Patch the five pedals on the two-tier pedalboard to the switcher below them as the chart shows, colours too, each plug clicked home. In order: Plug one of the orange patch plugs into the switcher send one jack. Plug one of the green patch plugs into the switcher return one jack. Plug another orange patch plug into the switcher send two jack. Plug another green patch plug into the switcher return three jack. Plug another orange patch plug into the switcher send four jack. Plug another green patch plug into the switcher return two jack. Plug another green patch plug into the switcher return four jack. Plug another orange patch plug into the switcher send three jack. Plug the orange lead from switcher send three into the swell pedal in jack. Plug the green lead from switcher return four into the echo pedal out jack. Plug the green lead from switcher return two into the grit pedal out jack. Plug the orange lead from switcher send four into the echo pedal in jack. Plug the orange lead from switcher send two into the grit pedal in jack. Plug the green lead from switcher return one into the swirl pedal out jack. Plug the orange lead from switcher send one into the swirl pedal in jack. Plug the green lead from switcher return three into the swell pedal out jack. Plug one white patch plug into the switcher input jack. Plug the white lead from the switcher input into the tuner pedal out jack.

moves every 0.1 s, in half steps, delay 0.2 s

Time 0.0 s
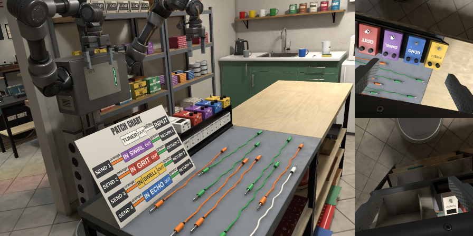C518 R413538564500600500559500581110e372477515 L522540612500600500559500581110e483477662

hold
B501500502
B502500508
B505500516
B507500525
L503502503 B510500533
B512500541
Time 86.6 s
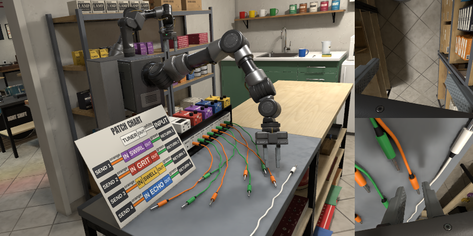C518 R576635484495591458599500487028e557526553 L486547769500600500440500580110e427484746

R500500502500500500500
hold
R495512493
R492532480500498502500
R490542473e491534459
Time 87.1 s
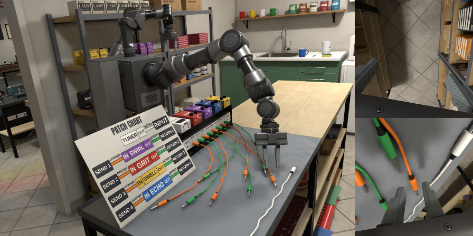C518 R576635484495591458599500488028e557526553 L486547769500600500440500580110e427484746

R495540476e487528458
R497526485
R497512493
R500504498
hold
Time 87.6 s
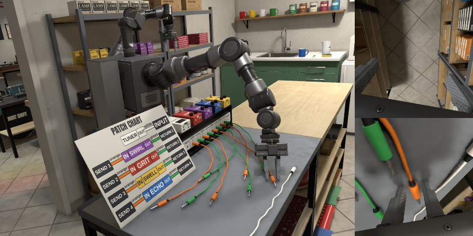C518 R574643479495590458599501489028e556533546 L486547768500600500440500580110e427484746

R500500500
hold
hold
R500498502500500500472
hold
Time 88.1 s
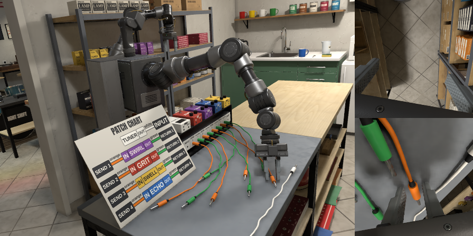C518 R575644479495590458599501489028e556533545 L486547769500600500440500580110e427484746

hold
hold
hold
hold
R500498500
R499480506
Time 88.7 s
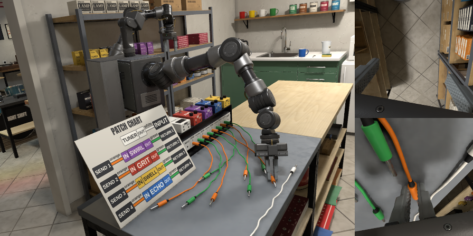C518 R575643479495590458599501489013e556533546 L486547769500600500440500580110e427484746

R498456516500502500500
R498426536502514498500
R497410557504528499500
R499406576509542498500
R502414589513552497500
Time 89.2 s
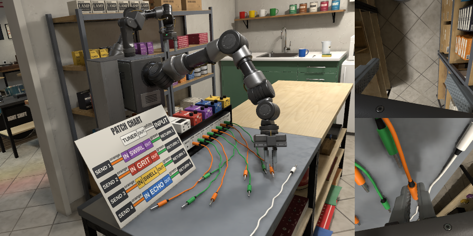C518 R574631486492591460598500480013e554521552 L486547769500600500440500580110e427484746

R507426598516556493500
R509436605519556490500
R510444611519556488500
R510450617517558487500
R514458620513558487500
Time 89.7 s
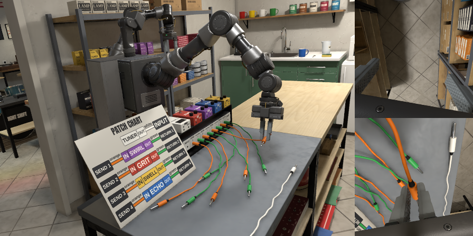C518 R575612511484596479578499438013e545502558 L486547769500600500440500580110e427484746

R515466622511558488500e451462481
R513472622508558492500e452478460
R512474620503558495500e463494455
R509480621500558498500e484510462
R507484623499558504500e504518480
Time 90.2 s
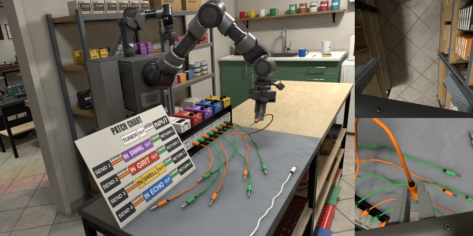C518 R578603541487599494537499407013e534494552 L486547769500600500440500580110e427484746

R505490624500558510500e523518505
R500496625501558515500e534516522
R496502626504560517500
R492506625506560520500
R486512624508560520500
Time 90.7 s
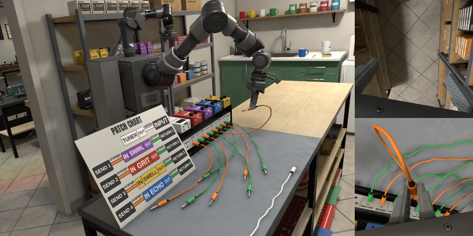C518 R578601573477597502487499401013e539498553 L486547769500600500440500580110e427484746

R480520623510558519500
R470530612511550517500
R465536599511540515500
R466532568510524510500
R475524539507510506500
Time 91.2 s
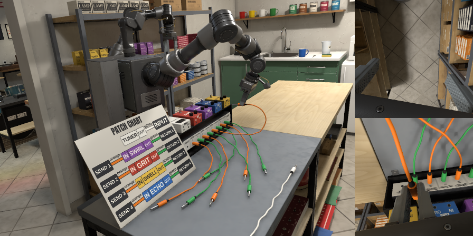C518 R571608604467592522442499418013e547510551 L486547769500600500440500580110e427484746

R484514517
hold
R498502502
hold
R500500500
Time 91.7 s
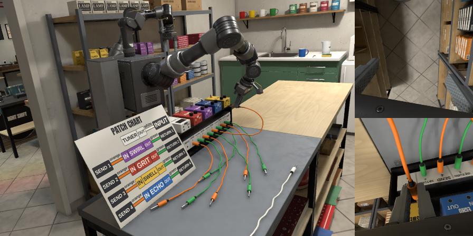C518 R568610607466591525441500420013e549513550 L486547769500600500440500580110e427484746

R498500502
R492498506
R488498509
R488498509
R488500509502500500500
R488500509
R488500509
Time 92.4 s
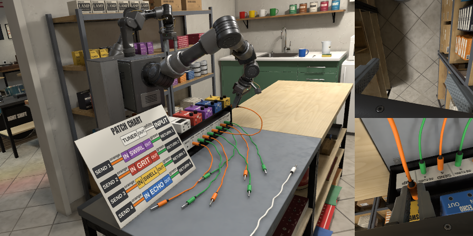C518 R566610609466591525441500420013e549513550 L486547769500600500440500580110e427484746

hold
hold
hold
R490500510
R478500517
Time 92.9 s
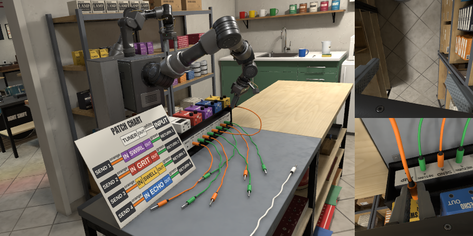C518 R564610610466590526441500420013e549513549 L486547769500600500440500580110e427484746

R470500524
R468498525
R467500527
R470500524
R477500519
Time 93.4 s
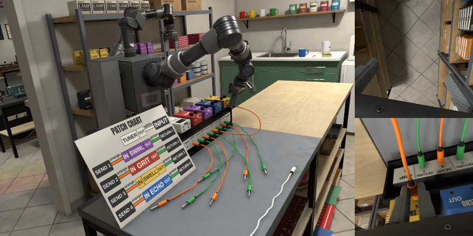C518 R560610612467591525440500420013e548512550 L487547768500600500440500580110e427484746

R487500513 L495500505
R495500505 L497500503
R502498498
hold
R504498499
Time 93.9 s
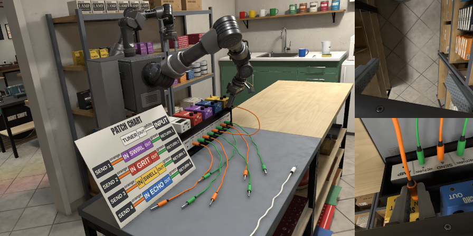C518 R559610613466591525441500419013e549513550 L486547769500600500440500580110e427484746

hold
hold
R502498498 L502500500
hold
hold
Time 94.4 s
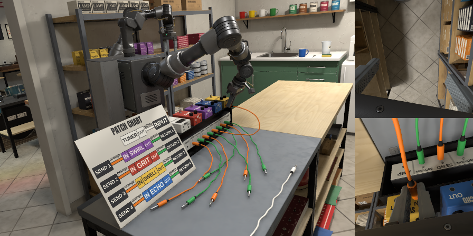C518 R559610613466590525441500419013e549513550 L486547769500600500440500580110e427484746

R504498499500500500515 L498500498
hold
hold
hold
hold
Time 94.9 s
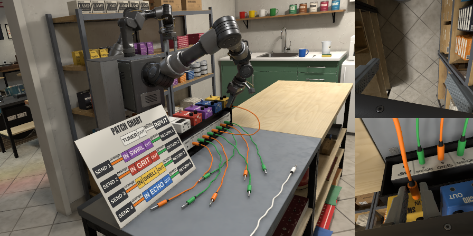C518 R560610613466591525441500419028e549513550 L486547769500600500440500580110e427484746

hold
hold
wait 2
R511490488
R523478470
R538468441502488500500
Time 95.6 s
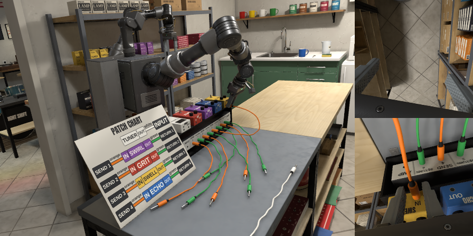C518 R561609612466591525441500419028e549513549 L486547769500600500440500580110e427484746

R549464411505476503500
R557470386511462505500
R560478370515454507500
R563488358516450510500
R564492353518450512500
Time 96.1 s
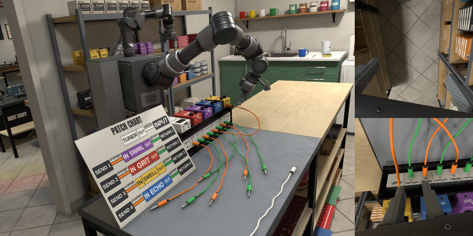C518 R573602589457588523461505408028e546508551 L486547768500600500440500580110e427484746

R559500349517450514500
R553504348515448516500
R542510352511446513500
R532514358508444512500
R516522366503444507500
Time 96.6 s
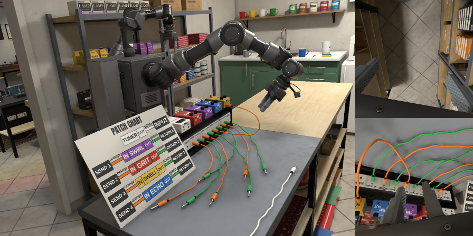C518 R588601552440579512502517401028e561520572 L486547769500600500440500580110e427484746

R501526379500442502500
R485532392497440495500
R477538404496440489500
R465546418498438483500
R458552431499438479500
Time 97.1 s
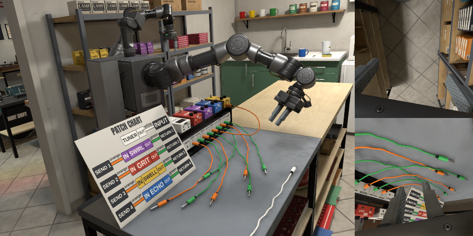C518 R589609523441578481549517414028e565530573 L486547768500600500440500580110e427484746

R452562440501436476500e483450513
R452570450504434474500e475452482
R455576463507434477500e472462453
R462578477508438481500e472476434
R472564489505448487500e475488437
